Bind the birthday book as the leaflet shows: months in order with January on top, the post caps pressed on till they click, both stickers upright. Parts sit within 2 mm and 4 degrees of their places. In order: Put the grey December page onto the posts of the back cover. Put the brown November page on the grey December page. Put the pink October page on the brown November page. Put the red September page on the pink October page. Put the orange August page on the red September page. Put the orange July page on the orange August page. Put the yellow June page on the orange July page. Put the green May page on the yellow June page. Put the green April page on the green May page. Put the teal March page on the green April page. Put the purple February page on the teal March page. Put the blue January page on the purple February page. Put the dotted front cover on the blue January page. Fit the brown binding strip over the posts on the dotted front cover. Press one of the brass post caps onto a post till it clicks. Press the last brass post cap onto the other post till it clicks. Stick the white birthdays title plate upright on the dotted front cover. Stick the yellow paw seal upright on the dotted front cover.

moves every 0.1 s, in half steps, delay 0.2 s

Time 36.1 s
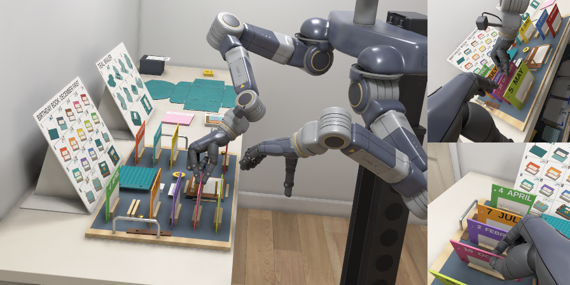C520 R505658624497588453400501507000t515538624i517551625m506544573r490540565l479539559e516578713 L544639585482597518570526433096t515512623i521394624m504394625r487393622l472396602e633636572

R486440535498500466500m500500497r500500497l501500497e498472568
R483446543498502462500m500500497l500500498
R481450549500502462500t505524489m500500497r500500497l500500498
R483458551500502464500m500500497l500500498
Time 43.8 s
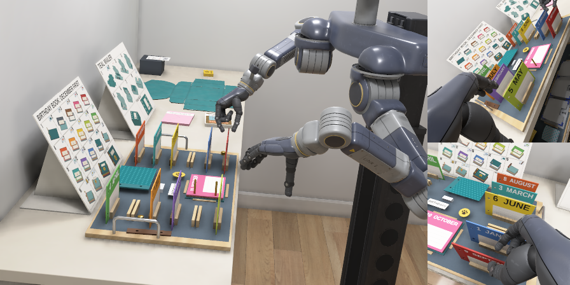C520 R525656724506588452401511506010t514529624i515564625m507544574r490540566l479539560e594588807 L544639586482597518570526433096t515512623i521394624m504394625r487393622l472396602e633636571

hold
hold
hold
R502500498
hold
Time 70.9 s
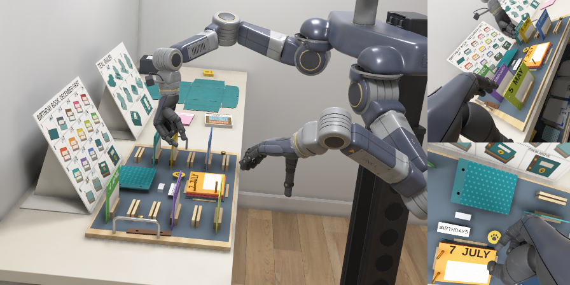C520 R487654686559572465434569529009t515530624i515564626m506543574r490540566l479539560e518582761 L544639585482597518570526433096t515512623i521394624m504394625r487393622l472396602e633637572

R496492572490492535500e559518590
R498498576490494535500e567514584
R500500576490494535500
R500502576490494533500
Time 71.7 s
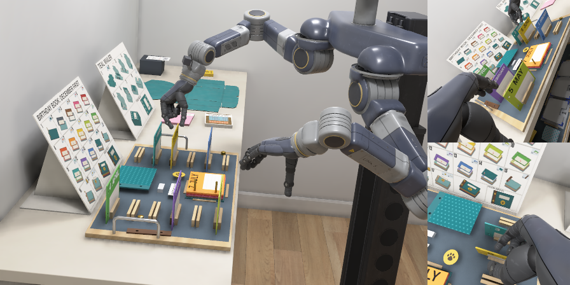C520 R483653716520588457405528512009t515530624i515564626m506544574r490540566l479539560e547585796 L544639586482597518570526433096t515512623i521394624m504394625r487393622l472396602e633637572

R504520526494494532500
R503514512497496518500
R502504504500500506500
hold
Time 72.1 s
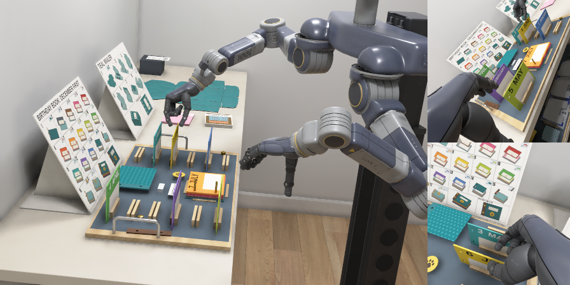C520 R483656726499588453400502507009t515530624i515564626m506544574r490540566l479539560e563593804 L544639586482597518570526433096t515512623i521394624m504394625r487393622l472396602e633637571

hold
hold
hold
hold
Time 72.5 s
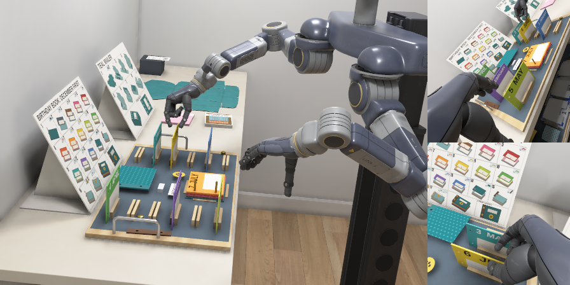C520 R483656726497588453400500507009t515530624i515564626m506544574r490540566l479539560e564594804 L544639586482597518570526433096t515512623i521394624m504394625r487393622l472396602e633637571

R504500498
hold
R502500500
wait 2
R504510502t500504500i500495500
R508520502
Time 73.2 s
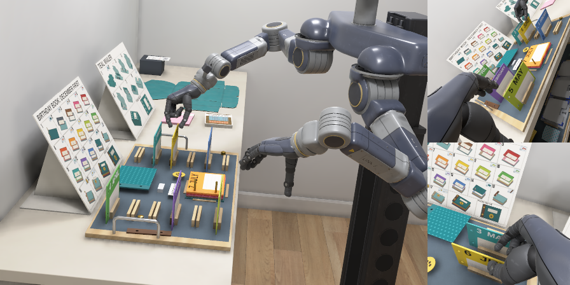C520 R483657726497588453400500507009t515530624i515564626m506544574r490540566l479539560e564594804 L544639586482597518570526433096t515512623i521394624m504394625r487393622l472396602e633637571

R506518502t500504500i501494500
R504514502t500504500i501494500
R502510502i501494500e498500500
Rt500504500i501494500
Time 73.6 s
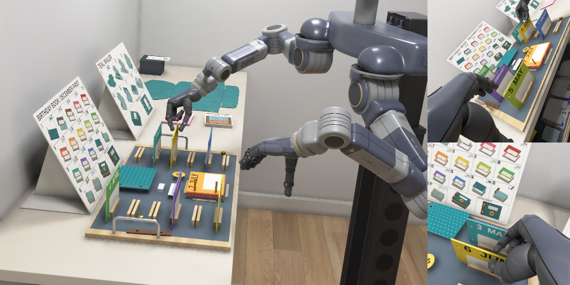C520 R483660726497588453400500507003t515533624i516559626m506544574r490540566l479539560e565597805 L544639586482597518570526433096t515512623i521394624m504394625r487393622l472396602e633637571

R502500500t500504500i501495499
Rt500504500i500496499
R502500500t500503499i500494498
R502496500t501513495i502485494m500500498r500501498l500500498
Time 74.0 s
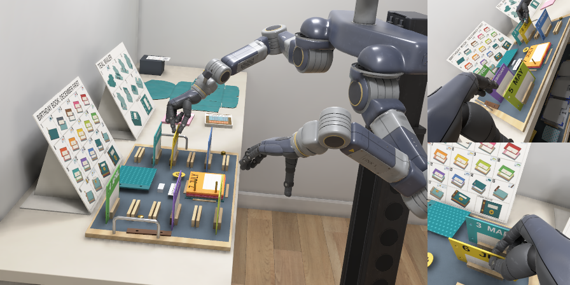C520 R483661726497588453400500507000t515537624i517553626m506544574r490540566l479539560e564597804 L544639586482597518570526433096t515512623i521394624m504394625r487393622l472396602e633636572

R502478500t503522490i505476489m500500497r500500497l500500497
R500456500500500498500t503526488i505473486m500500497
R500448494501502486500i505474487m500500497r500500497l501500497
R501450484502506474500m500500497r500500497
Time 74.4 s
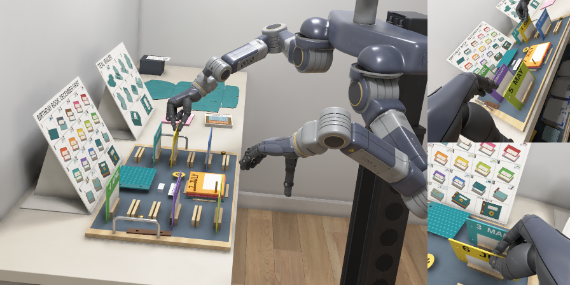C520 R483657727497588453400501507000t515539624i517551625m506544572r490540563l479539557e564594804 L544639586482597518570526433096t515512623i521394624m504394625r487393622l472396602e633636572

R502454472504508466500m500500497l501501498e448438471
R504460462502508464500m500500497r500500497l500500498
R507464456502508464500e440484466
R507468456502506462500t504523489m500500497r500501497l500500498e438502466
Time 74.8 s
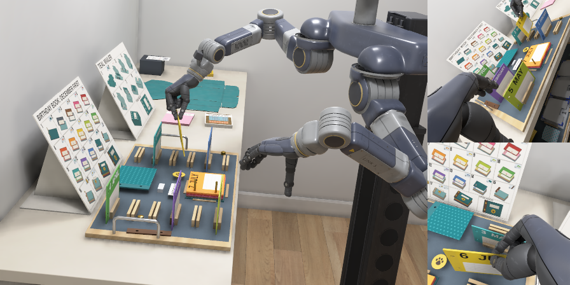C520 R484647721515588454404523513000t514540623i517551626m506544568r490540560l479540555e554581799 L544639586482597518570525433096t515512623i521394624m504394625r487393622l472396602e633637571

R509474454502506462500e434516462
R509478452502506464500i505473486m500500497l500501498e436514458
R511484451502506464500e439508452
R511490451502506464500m500501498r499501499l500501499e443508451
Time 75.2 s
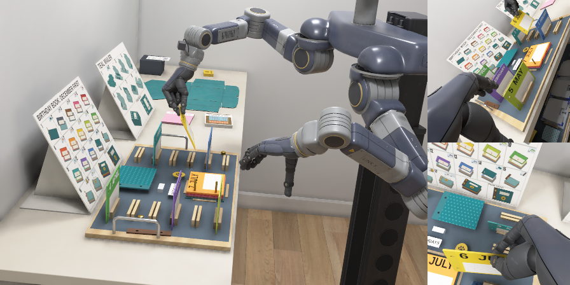C520 R486641712534582454413546517000t514540623i517551625m506544565r490541558l479540553e544582793 L544639586482597518570526433096t515512623i521394624m504394625r487393622l472396602e633637571

R513496453500508462500
R513500453500508462500
R513508453502506464500t505524489r500501499l500501499
R515516453502504464500
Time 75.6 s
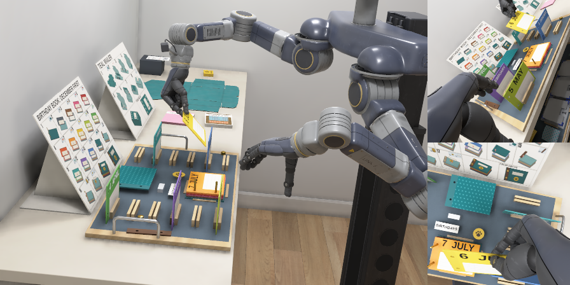C520 R489639701554570453431569522000t514540623i517551625m506545563r490542557l478541552e532584783 L544639585482597518570526433096t515512623i521394624m504394625r487393622l472396602e633637571

R517524455500506464500
R517530457500506464500
R516536459502506464500
R516542459502506464500e471538442
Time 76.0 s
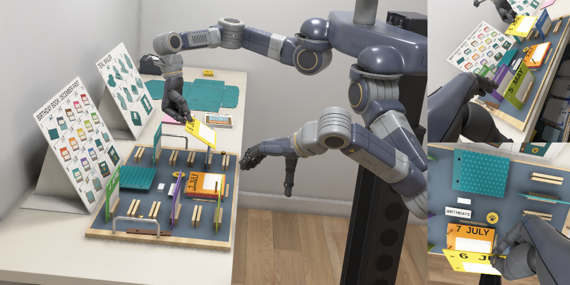C520 R493643690569553450454585526000t515540623i517551625m506545563r490542556l478542551e522589771 L544639585482597518570526433096t515512623i521394624m504394625r487393622l472396602e633637572

R516550461500508464500e475544442
R516556463500508464500e479552441
R516560469502506466500
R515560475502506468500
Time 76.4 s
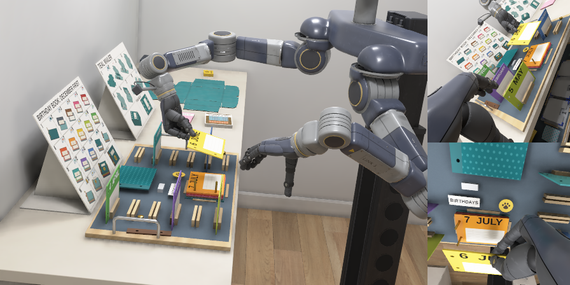C520 R496652681579532447481594528000t515540623i517551625m506545563r490542556l478542551e516598759 L544639585482597518570526433096t515512623i521394624m504394625r487393622l472396602e633636572

R511552485502506474500
R506540494501504482500
R502520498500502492500
R502504500500500498500
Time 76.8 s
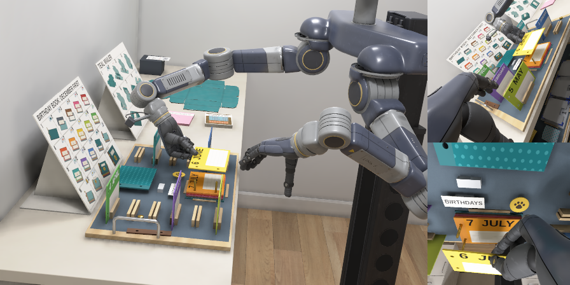C520 R499664676582515444504595530000t515540623i517551625m506545563r490542556l478542551e514610747 L544639585482597518570526433096t515512623i521394624m504394625r487393622l472396602e633636572

R502498502
hold
hold
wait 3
R500498502
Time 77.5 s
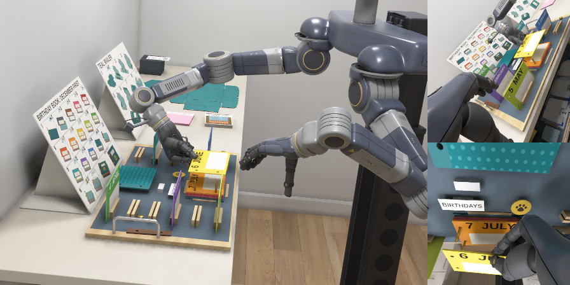C520 R499666675582513444506595530000t515540623i517551625m506545563r490542556l478542551e514612745 L544639585482597518570526433096t515512623i521394624m504394625r487393622l472396602e633636572

hold
Rt506524489i505474487r500501500
hold
hold
R498512502504494504500
